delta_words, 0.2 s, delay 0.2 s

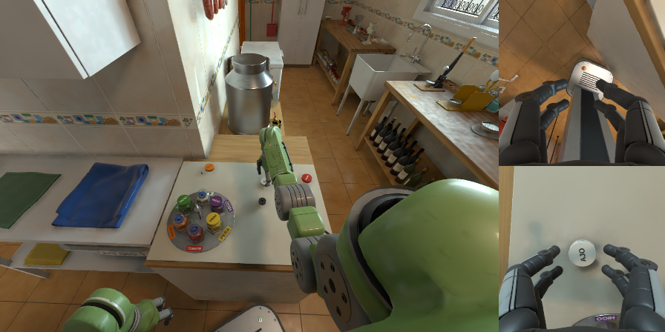R 84 720 586, 0 100 0, 36 0 -93, 65, tips 18 -40 147, 18 41 147, -18 40 147, -18 -40 147. L -263 675 25, 0 100 0, 67 0 74, 40, tips 18 28 147, 18 -28 146, -18 -28 146, -18 28 147. Base. Camera 773, 0 74 68, 100 0 0

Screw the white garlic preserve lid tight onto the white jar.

R left 1 down 4 near 1 close 7t500505500i500495500m500495500r500505500 L right 0 close 1i500500500m500500500r500500500 B500500500
